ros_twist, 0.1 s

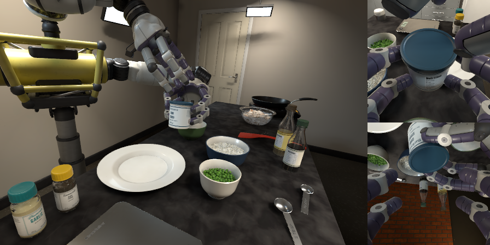R 763 311 272, 45 41 -79, -67 74 0, 107, tips 29 -67 235, 29 66 234, -29 66 234, -29 -66 234. L 761 326 151, 54 -77 -34, -82 -57 0, 75, tips 30 50 234, 29 -51 234, -29 -43 233, -29 43 233. Camera 1274 -78 337, -73 60 -33, 61 79 6

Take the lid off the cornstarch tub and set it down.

right_twist: {linear: {x: 0.001, y: 0.002, z: -0.003}, angular: {x: 0.00, y: 0.00, z: 0.00}}
right_gripper: {position: 0.108}
right_thumb: {thumb_x: 0.000, thumb_y: 0.000, thumb_z: 0.000}
right_index: {index_x: 0.000, index_y: 0.000, index_z: 0.000}
right_middle: {middle_x: 0.000, middle_y: 0.000, middle_z: 0.000}
right_ring: {ring_x: 0.000, ring_y: 0.000, ring_z: 0.000}
left_twist: {linear: {x: 0.000, y: 0.000, z: 0.000}, angular: {x: 0.00, y: 0.00, z: 0.00}}
left_gripper: {position: 0.059}
left_thumb: {thumb_x: 0.000, thumb_y: 0.000, thumb_z: 0.000}
left_index: {index_x: 0.000, index_y: -0.011, index_z: 0.000}
left_middle: {middle_x: 0.000, middle_y: 0.000, middle_z: 0.000}
left_ring: {ring_x: 0.000, ring_y: 0.010, ring_z: -0.006}
